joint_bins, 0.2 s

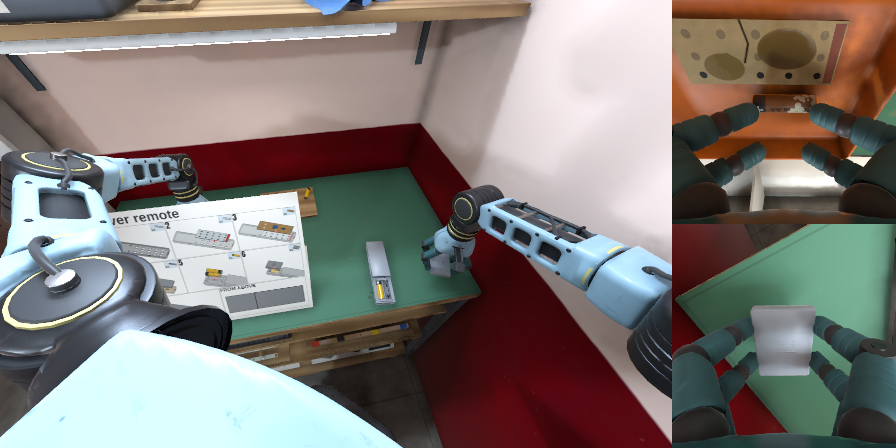R joints 84 4 -109 56 96 -70 -56, 545 -18 61, 0 0 -100, -31 95 0, 43, tips 18 -30 130, 19 29 131, -19 29 131, -19 -30 131. L joints 75 82 -114 58 -65 70 -79, 302 622 17, -18 -17 -97, 68 -74 0, 35, tips 19 26 110, 19 -26 110, -19 -22 109, -19 22 109. Torso joints 732. Base. Head 31 50. Camera 120 43 627, 54 33 -77, 52 -85 0

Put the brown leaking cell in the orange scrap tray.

128 128 128 128 128 128 128 64 128 128 128 128 128 128 127 128 127 127 128 127 128 128 128 128 128 128 128 46 128 129 128 128 127 128 128 128 128 128 128 128 128 128 128 128 128 128
